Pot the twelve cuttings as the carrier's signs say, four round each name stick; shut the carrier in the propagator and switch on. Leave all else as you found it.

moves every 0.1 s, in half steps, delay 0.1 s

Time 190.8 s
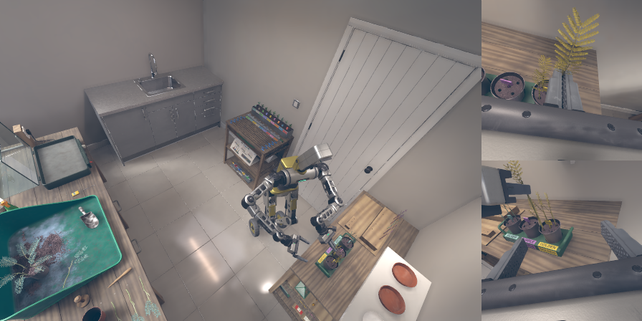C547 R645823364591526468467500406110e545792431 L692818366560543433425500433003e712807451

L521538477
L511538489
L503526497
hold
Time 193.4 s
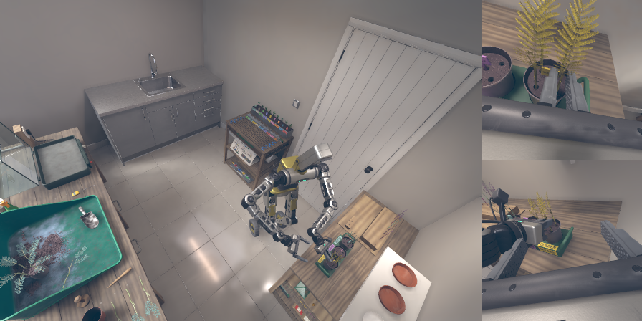C547 R645823364591526468467500406110e545792431 L695848362560543432425500434013e710821454

hold
hold
hold
L498498505
L490492513
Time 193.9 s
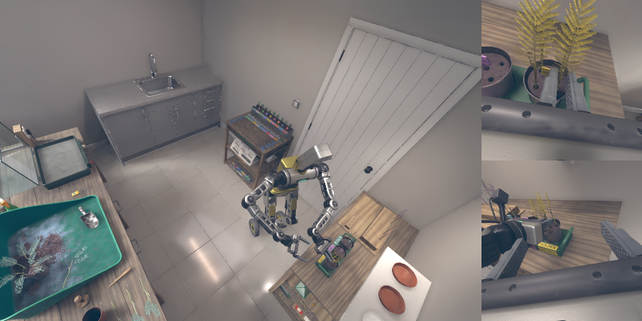C547 R645823364591526468467500406110e545792431 L695848362560543432425500434013e710821454

L481484527
L474476543
L492476555
L524484561
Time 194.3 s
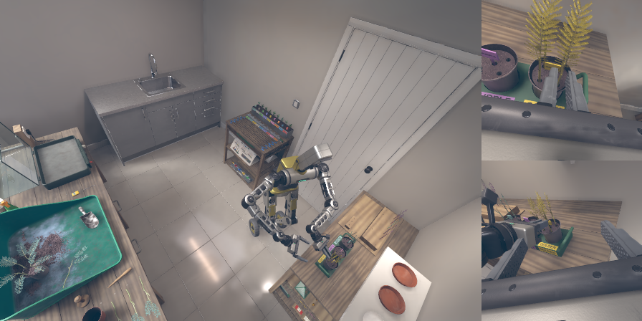C547 R645823364591526468467500406110e545792431 L692845367559543432425500434013e712821454

L554492567e583504525
L573498570
L584498570
L586500571500500500500
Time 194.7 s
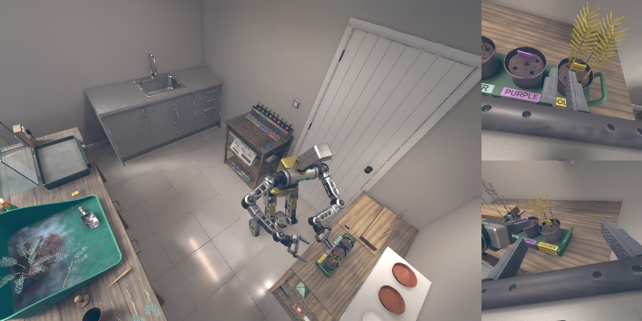C547 R645823364591526468467500406110e545792431 L701843381559543432425500434013e728822459

L586498571
L584500572
L584500570499500498500
L585500569
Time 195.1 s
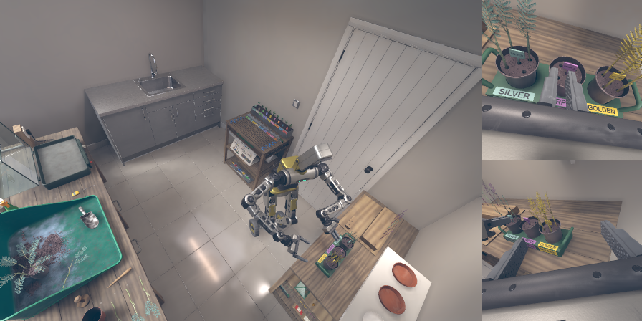C547 R645823364591526468467500406110e545792431 L719842397559543432424499435013e747823472

L588498566
L591498561500498500500
L595500551500496500500
L602500539500494500500
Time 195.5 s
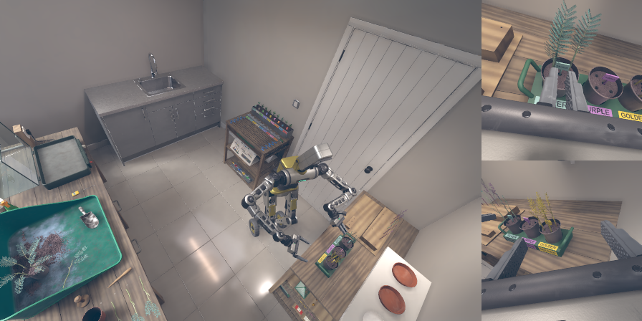C547 R645823364591526468467500406110e545792431 L737842411559542431424500435013e763821491

L607498526500492500500
L610500517502490499500
L610500511502490499500
L610500511499490498500
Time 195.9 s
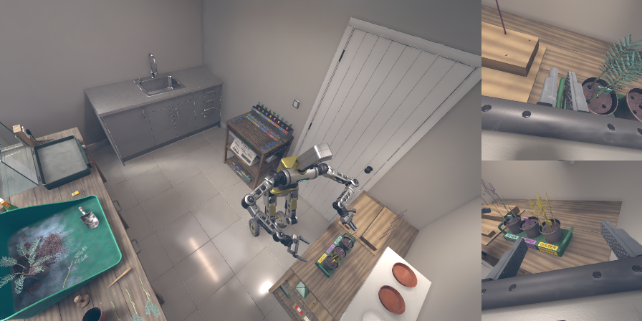C547 R645823364591526468467500406110e545792431 L760842417563543435428500431013e771815509

L610500511500490500500
L610498511500490500500
L610498511500490500500
L610500511500490500500
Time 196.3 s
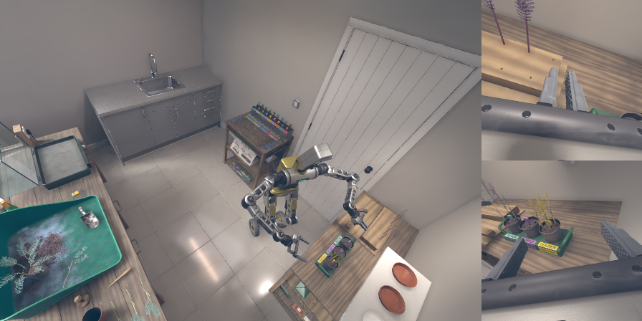C547 R645823364591526468467500406110e545792431 L784842419567543440433500425013e773811519

L605504504500492500500
L595508495500494500500e501492497
L581516483500496500500
L567520474
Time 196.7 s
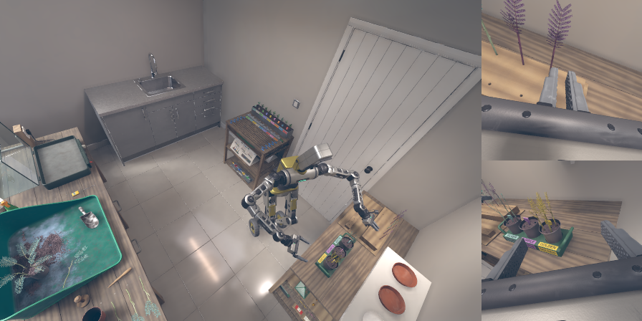C547 R645823364591526468467500406110e545792431 L806843420571543444438500422013e774809521

L551524471500498500500
L537522475
L526516479
L519512484
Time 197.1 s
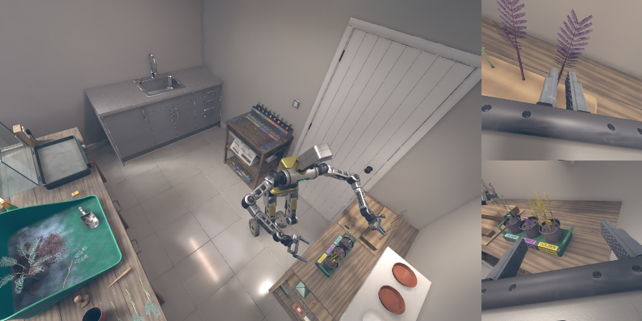C547 R645823364591526468467500406110e545792431 L818847414572543445439500421013e773811515

L511508489
L505504496
hold
hold
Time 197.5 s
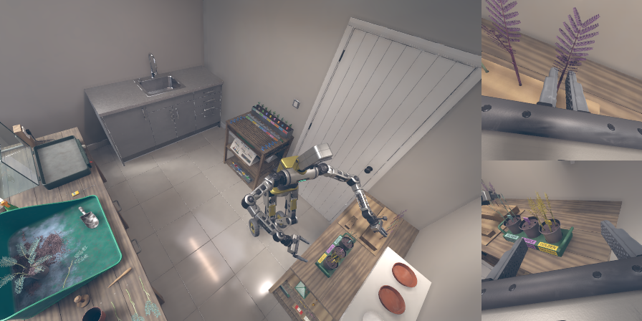C547 R645823364591526468467500406110e545792431 L821849412572543445439500421013e772812512

hold
hold
L499500498
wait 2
L500500500
hold
L498500501500500500493
hold
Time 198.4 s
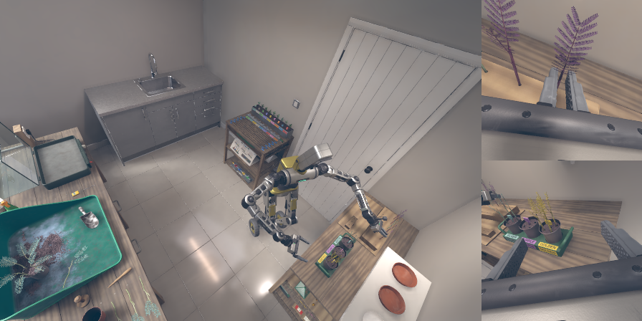C547 R645823364591526468467500406110e545792431 L821849411572543445439500421013e772812512

hold
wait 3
L500498500
L500488500
L500474500
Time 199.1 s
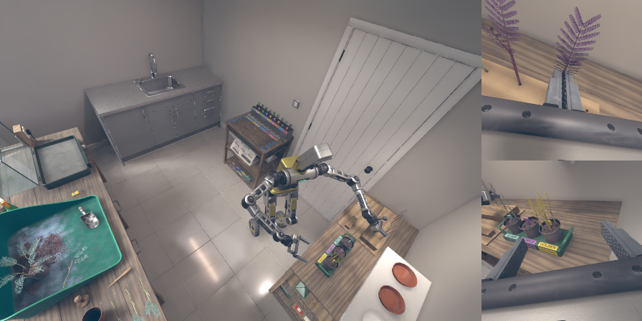C547 R645823364591526468467500406110e545792431 L821849412572543445439500421004e772812512

L500454500
L500438500
L496422500
L490414502
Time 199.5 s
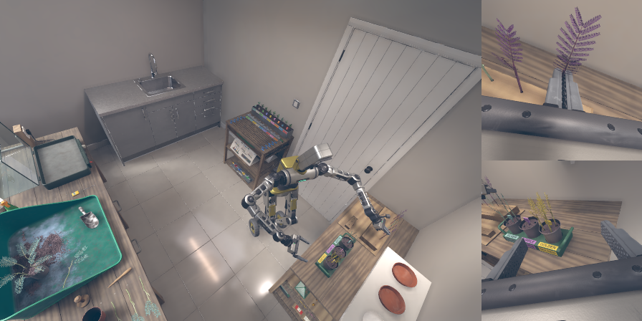C547 R645823364591526468467500406110e545792431 L821838411572543445439500421004e773809513

L472414500500502500500
L449424501500504500500
L423446502500506500500
L405468505500508500500
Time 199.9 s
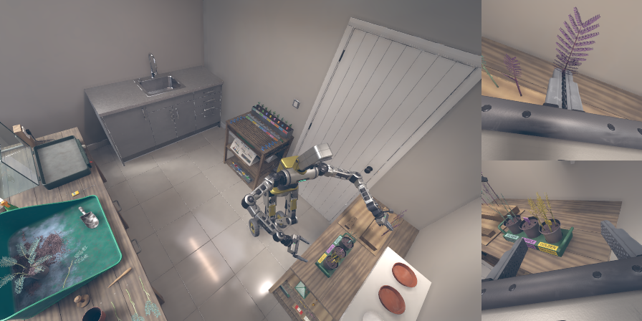C547 R645823364591526468467500406110e545792431 L813821412571543443438500422003e774804515

L396486502500508500500
L391496502500508500500e500496494
L389502503501508502500
L389502503501508502500
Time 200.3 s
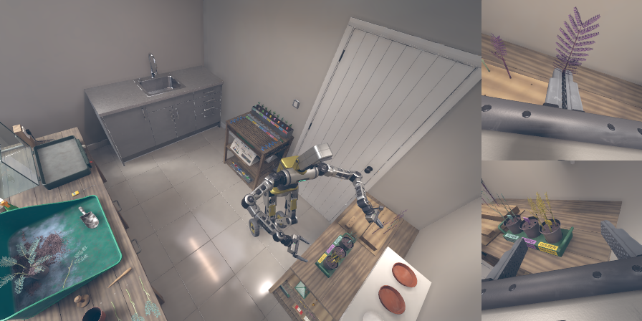C547 R645823364591526468467500406110e545792431 L790818413567543439433500426003e774803515

L389502501500508500500
L389502501500508500500
L389502503501508502500
L391500502501508502500
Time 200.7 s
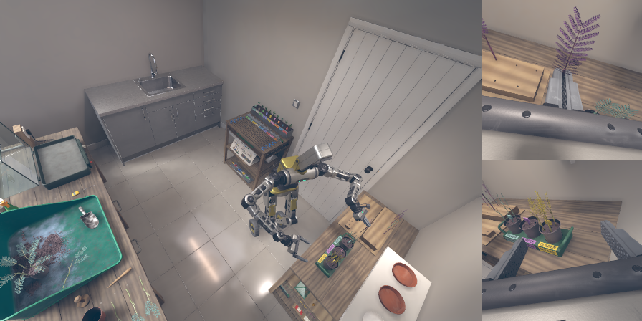C547 R645823364591526468467500406110e545792431 L766818414563543435429500430003e773804509

L391500496502508499500e479504431
L391500485502508499500e473502420
L395500468500508500500
L401500455501506502500
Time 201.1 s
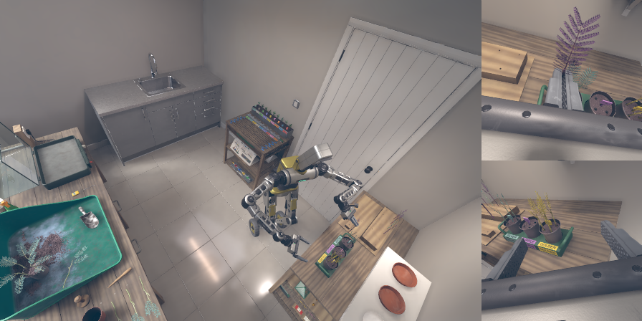C547 R645823364591526468467500406110e545792431 L743818412559544432424500435003e768806495

L408502442501506502500
L417500432500506500500
L438500425500506500500
L463500422
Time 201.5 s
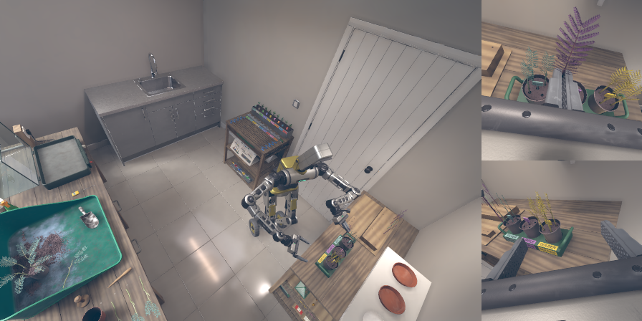C547 R645823364591526468467500406110e545792431 L724818399556544430422500438003e756807475

L501500422
L531500425
L542502436
L537508453
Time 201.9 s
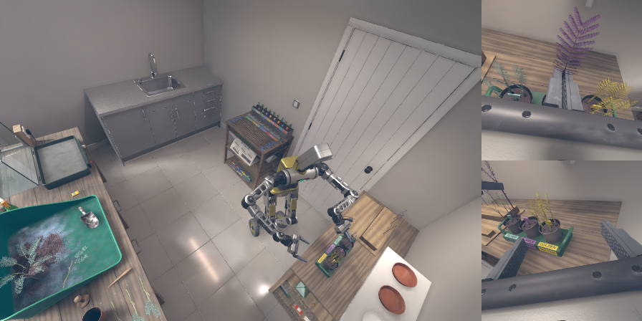C547 R645823364591526468467500406110e545792431 L725818383555544430421500438003e749806468

L524522473
L512538491
L506536498
L502526499
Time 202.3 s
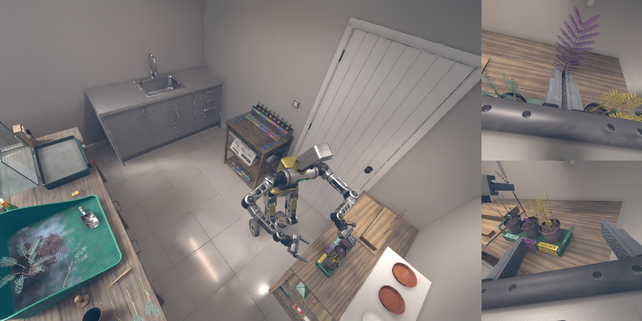C547 R645823364591526468467500406110e545792431 L729824378555544429421500439003e749807468

L500514500
hold
hold
hold
L503508501
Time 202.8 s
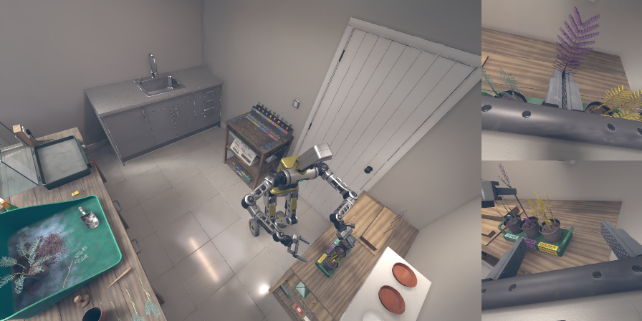C547 R645823364591526468467500406110e545792431 L729826378555544429421500439003e749809468

L503516501
L503522501
L500526500
L500534500
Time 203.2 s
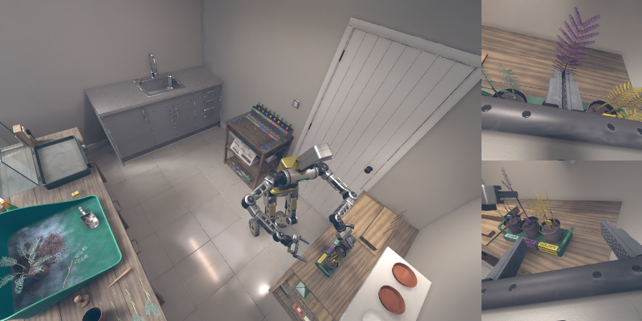C547 R645823364591526468467500406110e545792431 L729830378555544429421500439003e749811469

L500540500
L500544500
L500550500
L500550500
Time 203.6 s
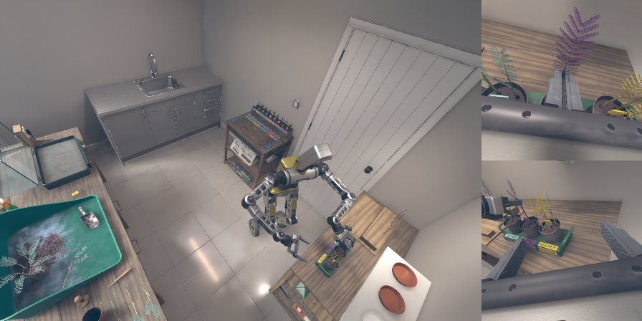C547 R645823364591526468467500406110e545792431 L729839378555544429421500439003e748814470

L500546500
L498534501
L500524500
hold
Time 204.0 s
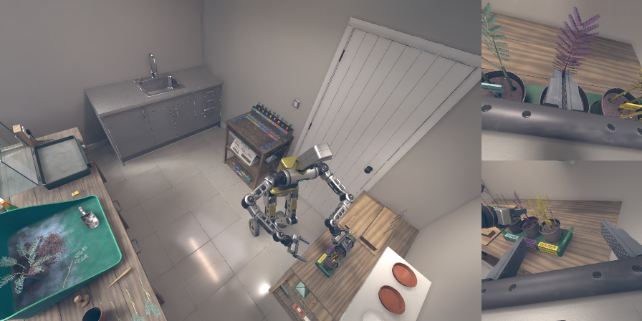C547 R645823364591526468467500406110e545792431 L729847378555544429421500439003e747819470

hold
L498500501
hold
L500500500500502500510
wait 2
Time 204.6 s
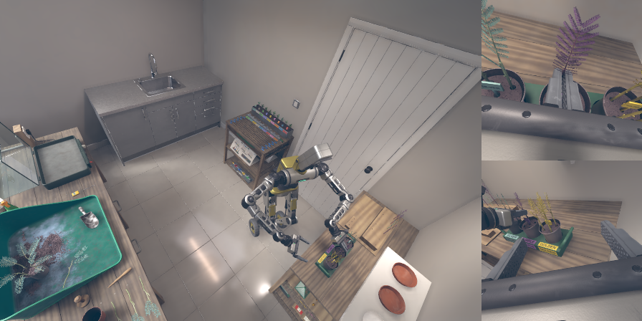C547 R645823364591526468467500406110e545792431 L729848378555544429421500439005e747819470

hold
hold
hold
L498498501
L493494509
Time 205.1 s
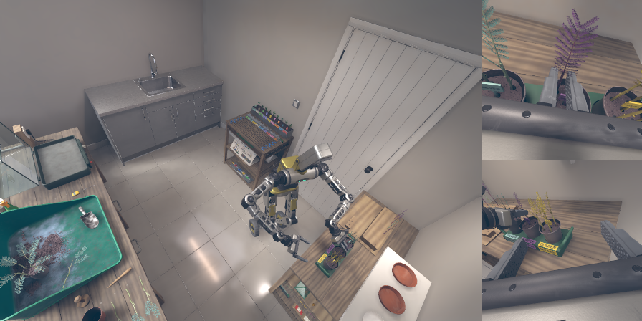C547 R645823364591526468467500406110e545792431 L729848378554544429421500439013e748819471

L484488519
L473478536
L462468551
L462464562500498500500e507486502
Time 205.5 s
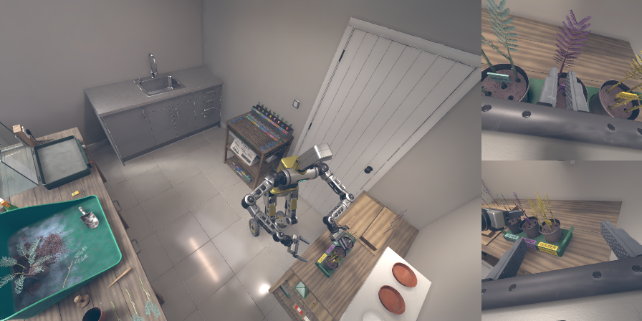C547 R645823364591526468467500406110e545792431 L725845384554544429420500439013e748819471

L473466567
L504474569499498498500
L539484571499496498500
L567492572499494498500
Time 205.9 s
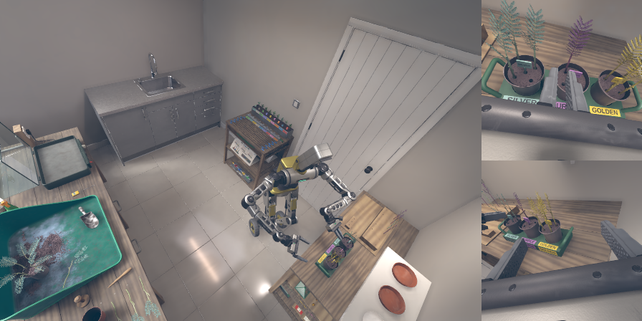C547 R645823364591526468467500406110e545792431 L722838398555543429421500439013e752817474

L582496571499494498500
L591500563500494500500
L597500554500494500500
L599502545499492498500
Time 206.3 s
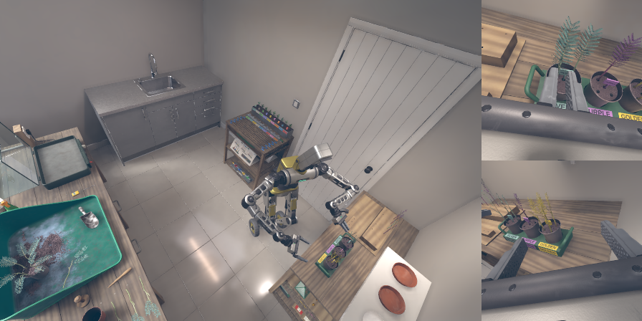C547 R645823364591526468467500406110e545792431 L740838412558543431424500435013e765815491

L603504537499492498500
L607506531500492500500
L610506528500492500500
L608506524500492500500
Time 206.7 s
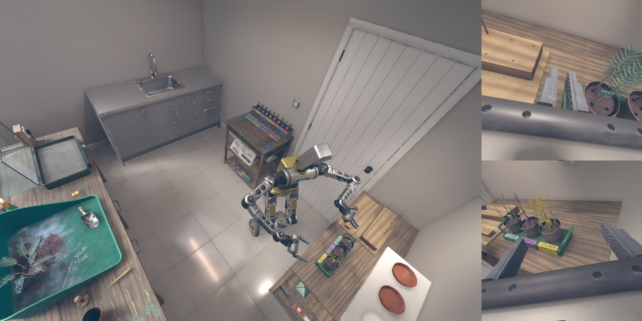C547 R645823364591526468467500406110e545792431 L763838420563542434427500431013e772810510

L608506524500492500500
L608506524500492500500
L606506525500492500500
L606506525500492500500
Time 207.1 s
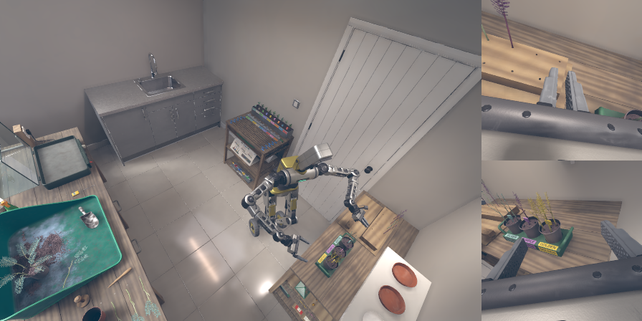C547 R645823364591526468467500406110e545792431 L786840425566542438432500427013e774806525

L606506525500492500500
L608506524500492500500
L606506523500492500500
L599512512500492500500
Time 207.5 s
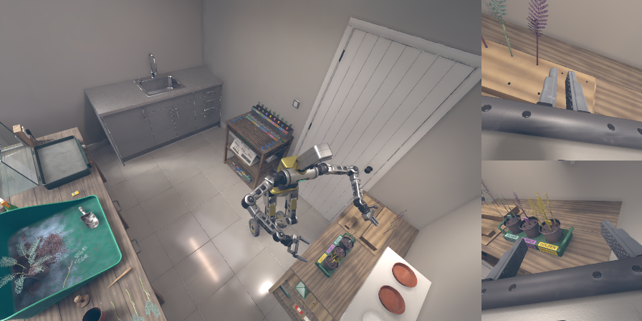C547 R645823364591526468467500406110e545792431 L809841430570542442436500423013e774804532

L590516499500494500500
L575522483
L561524474e503510458
L545524472
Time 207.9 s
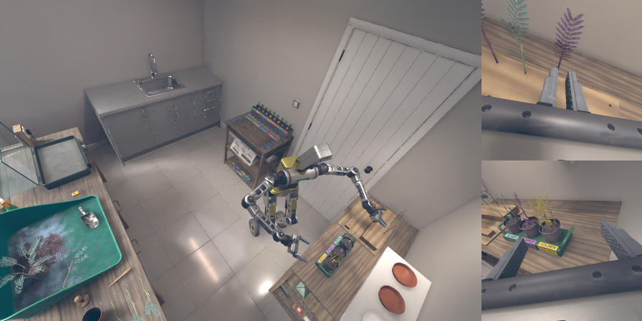C547 R645823364591526468467500406110e545792431 L828845429572542444439500421013e774805529

L531518475
L521514481
L516510487
L510506492
